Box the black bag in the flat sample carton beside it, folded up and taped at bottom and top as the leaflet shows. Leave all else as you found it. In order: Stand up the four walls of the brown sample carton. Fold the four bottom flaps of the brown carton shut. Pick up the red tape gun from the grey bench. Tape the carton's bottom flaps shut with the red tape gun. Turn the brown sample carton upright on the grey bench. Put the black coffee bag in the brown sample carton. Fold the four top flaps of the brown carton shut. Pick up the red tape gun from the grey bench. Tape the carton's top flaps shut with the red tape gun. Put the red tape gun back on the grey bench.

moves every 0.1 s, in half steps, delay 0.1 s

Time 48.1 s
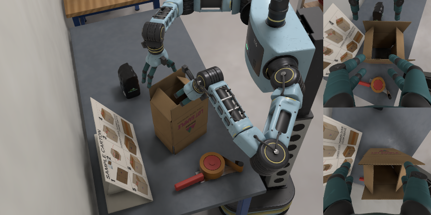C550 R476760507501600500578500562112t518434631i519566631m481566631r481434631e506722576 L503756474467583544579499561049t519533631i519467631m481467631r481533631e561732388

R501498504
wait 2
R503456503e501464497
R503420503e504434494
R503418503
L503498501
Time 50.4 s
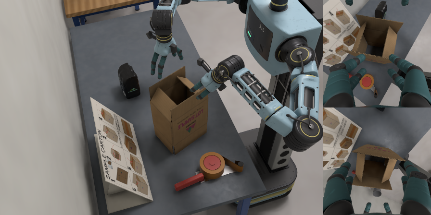C550 R485749509501600500566499575112t518434631i519566631m481566631r481434631e504713582 L517756481460583538567499574049t519533631i519467631m481467631r481533631e590732408

hold
hold
hold
hold
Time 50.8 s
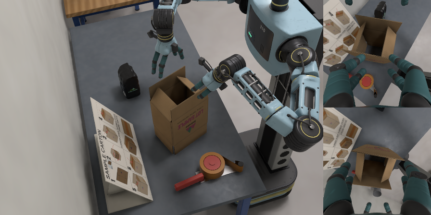C550 R486748511501600500566500575112t518434631i519566631m481566631r481434631e504713582 L518755482459583537567500574049t519533631i519467631m481467631r481533631e590732408

hold
hold
hold
hold
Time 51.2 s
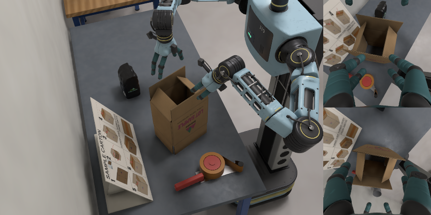C550 R486749510501600500566499575112t518434631i519566631m481566631r481434631e504713582 L518756482459583537567499574049t519533631i519467631m481467631r481533631e590732408

hold
hold
R519508506500502500500t500512500i500488500m500488500r500512500 L471480497499502496500
R538518510500506500500 L445462494497504492500
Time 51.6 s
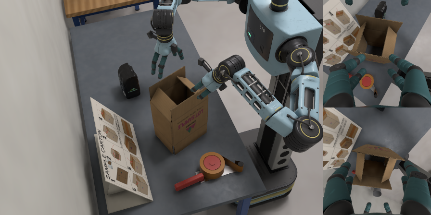C550 R486749510501600500566500575112t518435631i519566631m481566631r481434631e504713582 L518756482459583537567499574049t519533631i519467631m481467631r481533631e590732408

R552524515500508500500t500511500i500490500m500488500r500511500 L420448495495506487500
R557528518500510500500t500505499i500490499m500490499r500510499 L408448497492506484500
R560530519500510500500t500504500i500497500m500496500r500504500 L403452501490508482500
R564532520500510500500t500504500i500497500m500496500r500504500 L399460502486510479500
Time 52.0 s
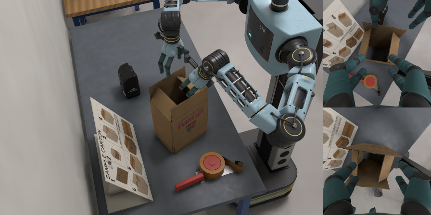C550 R494753512500600500570500572085t518449631i519551632m481550631r481450631e503716586 L504748480468588536569496572049t519533631i519467631m481467631r481533631e573731414

R573536521500510500500i500498500m500496500r500504500 L391480505481514475500
R580540522500512500500t500508501i500487501m500486501r500513501 L386504507474516473500
R580540522501512497500t500502500i500497500m500496500r500504500e499518522 L394532506468516475500
R573536521501512497500t500499500m500502500r500498500e500512517 L408552505467514478500
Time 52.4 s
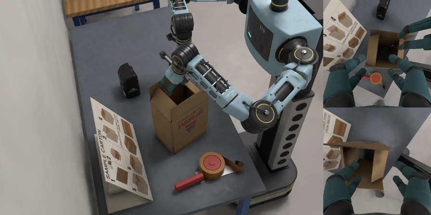C550 R505759515499600500574501567073t518455632i519544632m481542632r481458632e503719590 L487747480484595528574493566049t519533631i519467631m481467631r481533631e554726427

R568532518499510498500i500504499 L422564502465512480500
R565530517500510500500 L432572499464510483500
R565530515500508500500 L437578497463508486500
R560534515500508500500 L442582497464508489500
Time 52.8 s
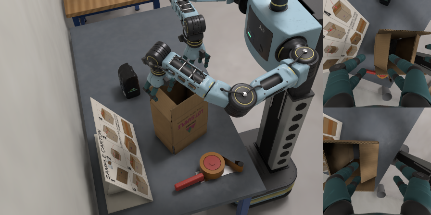C550 R515764517499600500578501563079t518452632i519548631m481547631r481453631e503720592 L475758480497599512578495563049t519533631i519467631m481467631r481533631e543724441

R542552511501506497500m500501500 L461588497474506492500
R523568505 L481588500
R503566497 L504572505
R494552489 L519550512496500501500e507520489
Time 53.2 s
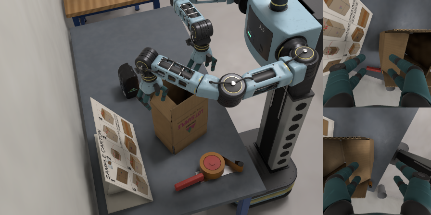C550 R520772519500600500579500561080t518452632i519548631m481548631r481453631e503723592 L470769480501600501579499561049t519533631i519467631m481467631r481533631e540725450

R489536487 L527532516
R487528488 L530524519
R488526489 L529526522
R488526491 L529530522
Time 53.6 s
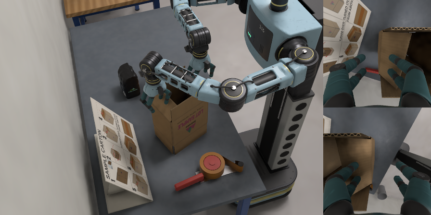C550 R518778516501600500579499561079t518452632i519548631m481548631r481453631e503727591 L474776483500600500579500561049t519533631i519467631m481467631r481533631e541729447

R488530491 L526538518
R492532494 L522544515
R494536496 L517548511
R497536497t500500499 L513550508
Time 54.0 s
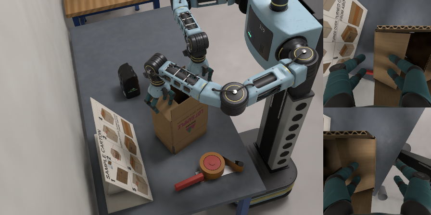C550 R516783515500600500579500561080t518452631i519548631m481548631r481453631e503730590 L477782485500600500579500561049t519533631i519467631m481467631r481532631e542732445

R499532498 L508544506r500501501
R502522499 L505530502
R506484504 L497488497r500501500
R514444510t500495501i500506500m500506500r500494500 L488446491
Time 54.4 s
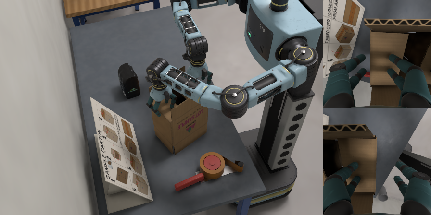C550 R516787515500600500579500561080t518452630i519548631m481548631r481452631e503731590 L478786486501600500579499561049t519533631i519467631m481467631r481533631e543735445

R531420523t500483501i500518500m500518500r500480499e496458514 L473422478
R539416531500500500500t500485501r500477498e497458522 L468414469501500502500
R506414517t500487499m500512499r500487499 L498408469509500507500
R458414496t500494499r500498500 L537402474518500515500
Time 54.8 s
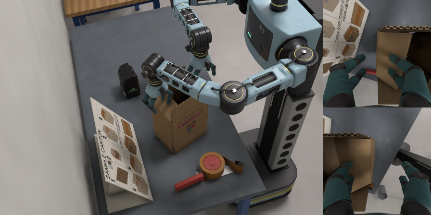C550 R520776518500600499579500561111t518436632i519564632m481563632r481433631e503727592 L474776483500600501579499561049t519533631i519467631m481467631r481534631e541731446

R417418476t500498500 L574410480525500523500r500499500e564492393
R396428469t500501500 L592426484532500525500
R385452475 L602452487535500528500
R379474488 L604472493540500528500
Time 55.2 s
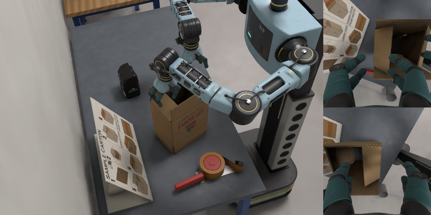C550 R505763515501600500579499561112t518434631i519566631m481566631r481433631e503720590 L485762480486598516579501561049t519533631i519467631m481467631r481533631e553729429

R372492499 L603488497540500528500
R376502504 L600494501539500526500
R408506505 L575496501530500519500
R447504506 L547498502
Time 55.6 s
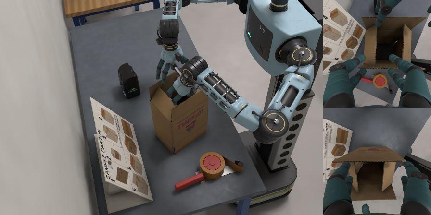C550 R488763514502600500579499561112t518434631i519566631m481566631r481434631e503720588 L498760479473590533579501561049t519533631i519467631m481467631r481533631e567734417

hold
L508500504
hold
hold
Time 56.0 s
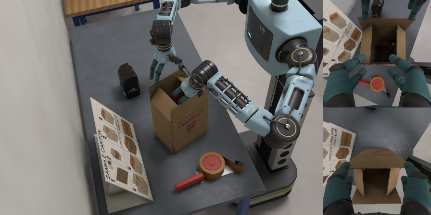C550 R484763514501600500579499561112t518434631i519566631m481566631r481434631e503720588 L502760479470588538579500561049t519533631i519467631m481467631r481533631e575735413

R503526501e499502498 L525506504509500507500
R502550499e498516501 L546516505515500514500
R504572499 L551538512517500513500
R506580498 L540554516
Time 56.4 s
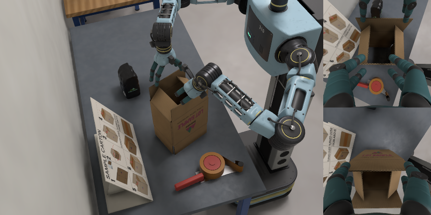C550 R483767514500600500579500561112t518434631i519566631m481566631r481434631e503721588 L505762480467585542579500562049t519533631i519467631m481467631r481533631e579736412

R508584499 L523550517506502504500
R504582499
R502576499 L501514515
R504570501 L493504517
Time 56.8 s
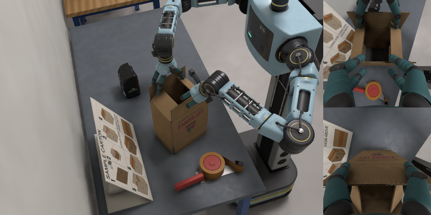C550 R484781514501600500579500561112t518434631i519566631m481567631r481433631e503728588 L508769482465582545579500561049t519533631i519467631m481467631r481533631e586738410

R505550502 L487502524
R503532503m500498501r500502501 L480502528
Rr500502501 L476506534
Rr500502501 L472512535
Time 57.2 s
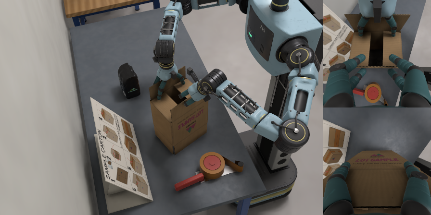C550 R484787513500600499579500561112t518434631i519566631m481566631r481433631e503730588 L507769485465582545579500561049t519533631i519467631m481467631r481533631e583739411

Rr500503501 L473518537
L473526537
Rm500499501 L474534535
L478540529
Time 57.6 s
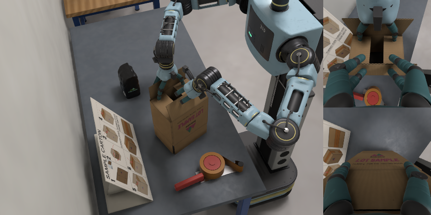C550 R484787514500600499579500561112t518434631i519566631m481567631r481434631e503731588 L502771490465582545579500561049t519533631i519467631m481467631r481533631e577742414

Rm500498501r500502501 L487546522
R503498501 L492546513
R501466504 L498548507
R498426505e497460503 L503544501
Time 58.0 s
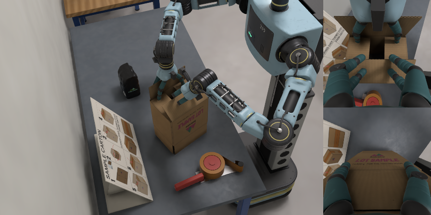C550 R484787514500600499579500561112t518434631i519566631m481566631r481434631e503731588 L500777493465582545579500561049t519533631i519467631m481467631r481533631e574745417

R496392508 L504540499r500501501e508506499
R495378510m500500499r500499500 L506534498m500499500
R488390521 L504524499
R479418531
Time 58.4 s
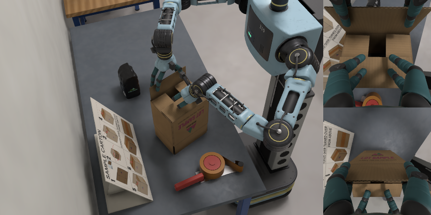C550 R483770515500600499579500561112t518434631i519566631m481565631r481434631e503722589 L500783493465582546579500561049t519533631i519467631m481467631r481532631e575746417

R472466540m500501500
R472510540
R484536521
R502542499 Lr500502501
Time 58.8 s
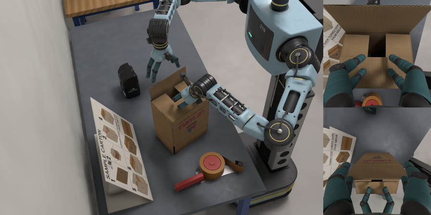C550 R479766520500600500579500561112t518434631i519566631m481566631r481434631e503721592 L500783493465582546579500561049t519533631i519467631m481467631r481532631e575746417

R518534479 Lm500499501
R525524468
R530520464 Lr500502501
R531522461
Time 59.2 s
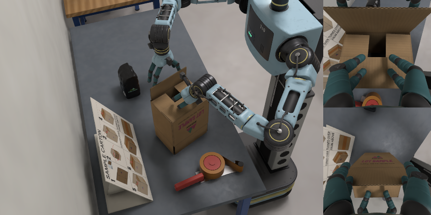C550 R482772517500600500579500561112t518434631i519566631m481566631r481434631e503724590 L500783493465582545579500561049t519533631i519467631m481467631r481532631e575746417

R530528464
R528534467
R522542473r500501500 Lr500503501
R518546479m500498501
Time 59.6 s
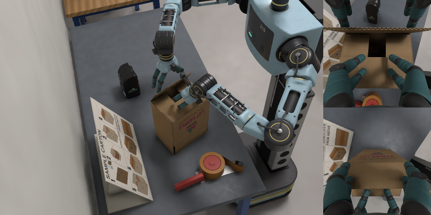C550 R486775512500600500579500561112t518434631i519566631m481567630r481433631e503725587 L500783493465582545579500561049t519533631i519467631m481467631r481532631e575746417

R512548485r500502500
R507546491
R503544497m500496502r500504501
R501540502m500495502
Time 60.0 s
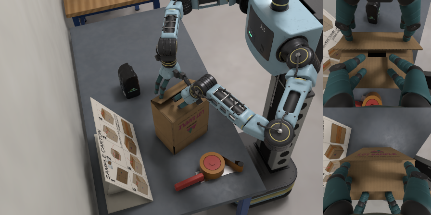C550 R488782510501600500579500561112t518434631i519566631m481569630r481432630e503729585 L500783493465582545579500561049t519533631i519467631m481467631r481532631e575746417

R499530504
Rm500494502r500505502 Lr500503501
Rm500494502
Rm500494502r500505503 Lr500504501
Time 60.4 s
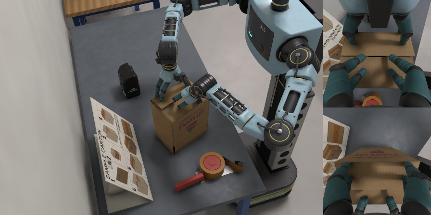C550 R488785510501600499579500561112t518434631i519566631m481568630r481432630e503730585 L500783493465582545579500561049t519533631i519467631m481467631r481533631e575746417

Rm500494502
Rm500494503r500506503
Rm500494503
hold
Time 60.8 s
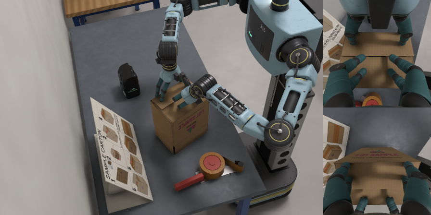C550 R488785510501600499579500561112t518434631i519566631m481567631r481432631e503730585 L500783493465582545579500561049t519533631i519467631m481467631r481533631e575746417

Rm500493502r500506502 Lm500498500
R499502503r500506502 L503510501
R499488503r500507502 L501498502
R497470503 L501482502
R491448512 L504456499
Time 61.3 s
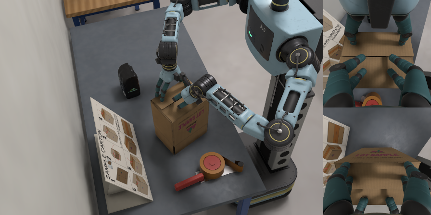C550 R488785510501600499579500561112t518434631i519566631m481565631r481434631e503730585 L500783493465582545579500561049t519533631i519467631m481467631r481532631e575746417

R485430522e497464516 L510432492r500504500
R479424535r500503501 L520424480m500501500
R473428544m500499501r500499500 L530426470
R470434547m500503499r500496499 L535430462r500498500
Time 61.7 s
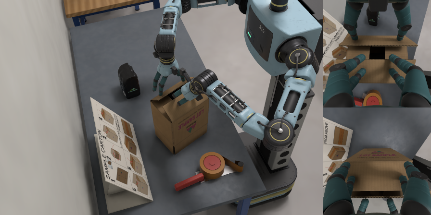C550 R485776512500600500579500561112t518434631i519566631m481561633r481439633e503726587 L501775492465582545579500561049t519533631i519467631m481466631r481536632e575743415

R469440545m500505499r500496499 L535436460r500497500
R478458533m500504498r500497499 L527454469
Rm500503499r500498499 Lr500498499
hold
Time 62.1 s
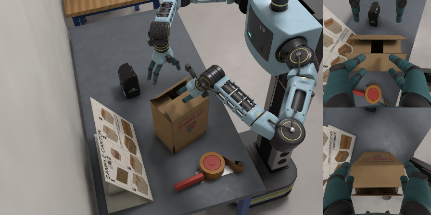C550 R480767519500600500579500561112t518434631i519566631m481565632r481435632e503722592 L506765486465582545579500561049t519533631i519467631m481467631r481535632e581739412

R499496504 Lr500499500
hold
hold
R503456501 L503456501
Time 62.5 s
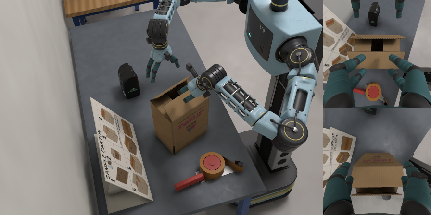C550 R480766520500600500579500561112t518434631i519566631m481566631r481434631e503721592 L506764485465582545579500561049t519533631i519467631m481467631r481533631e581738411

R503420501 L503418501
R503418501 L503418501
L503446503
hold
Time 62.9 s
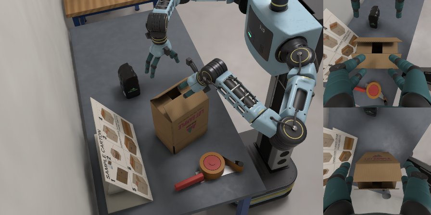C550 R480757519500600500579500561112t518434631i519566631m481566631r481434631e503718591 L506755485465582545579500561049t519533631i519467631m481467631r481533631e579735411

hold
hold
hold
hold
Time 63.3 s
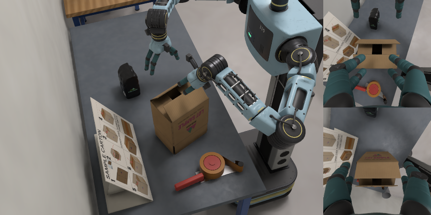C550 R480755519500600500579500561112t518434631i519566631m481566631r481434631e503717591 L506752485465582545579500561049t519533631i519467631m481467631r481533631e578734412

B500505502
B500513506
B499523511
R506498492 B499533515
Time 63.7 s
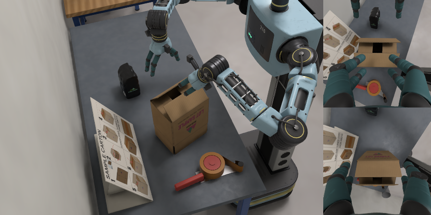C550 R480755516500600499579500562112t518434631i519566631m481566631r481434631e503717588 L508752482465582544579500562049t519533631i519467631m481467631r481533631e580734409

B498541519
B498548522
B498554525
B498559526
